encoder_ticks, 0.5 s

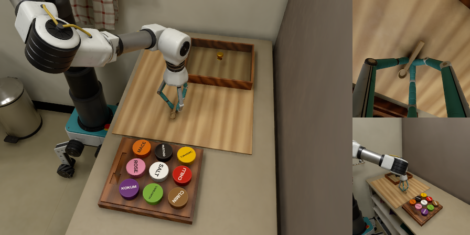R joints 66 48 -101 105 65 -67 64, 505 -223 22, 0 0 -100, 100 0 0, 4, tips 0 -12 196, 3 6 196, -3 6 196. Torso joints 517. Base. Camera 650 -950 870, -12 62 -78, 98 19 -1
2795,2591,899,3240,2786,1282,2774,4,0,-12,196,3,6,196,-3,6,196,517,0,0,2048

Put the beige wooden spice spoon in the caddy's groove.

2822,2631,914,3292,2808,1249,2770,74,0,31,174,-44,-25,160,43,-25,160,517,0,0,2048
